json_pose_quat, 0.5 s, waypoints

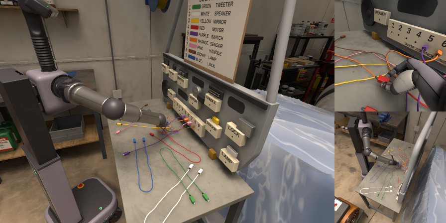R 467 -368 56, 8 60 -80, 99 -16 -3, 4, tips 12 26 104, 14 47 105, 6 38 53, -9 36 47. Base. Camera -239 -988 673, 69 54 -48, 63 -78 3
{"arm": {"position": [0.467, -0.368, 0.056], "rotation": [0.217, -0.726, -0.609, -0.233], "gripper": 0.004, "thumb": [0.012, 0.026, 0.104], "index": [0.014, 0.047, 0.105], "middle": [0.006, 0.038, 0.053], "ring": [-0.009, 0.036, 0.047]}, "base": [0.000, 0.000, 0.000]}

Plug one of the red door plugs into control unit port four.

{"arm": {"position": [0.473, -0.369, 0.096], "rotation": [0.202, -0.792, -0.521, -0.246], "gripper": 0.000, "thumb": [0.015, 0.046, 0.097], "index": [0.017, 0.028, 0.096]}}
